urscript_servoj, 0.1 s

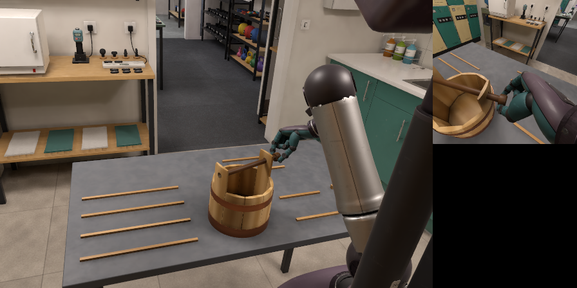R joints -15 35 -53 98 -101 -77 111, 546 -32 193, -14 50 -85, 96 26 0, 11, tips 15 28 124, 16 63 125, 7 45 63, -10 43 56, -22 41 51. Torso joints 670. Base. Camera -292 481 729, 83 -30 -47, -31 -95 7
servoj([-0.2606, 0.6169, -0.9237, 1.7017, -1.7568, -1.3450, 1.9291])
rq_move(226)
set_thumb([0.015, 0.028, 0.124])
set_index([0.016, 0.063, 0.125])
set_middle([0.007, 0.045, 0.063])
set_ring([-0.010, 0.043, 0.056])
set_little([-0.022, 0.041, 0.051])
set_torso([0.670])
set_base([0.000, 0.000, 0.0000])

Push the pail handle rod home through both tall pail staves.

servoj([-0.2788, 0.6061, -0.9247, 1.7192, -1.7576, -1.3323, 1.9299])
rq_move(255)
set_thumb([0.019, 0.065, 0.107])
set_index([0.023, 0.027, 0.107])
set_ring([-0.010, 0.043, 0.055])
set_little([-0.021, 0.041, 0.051])
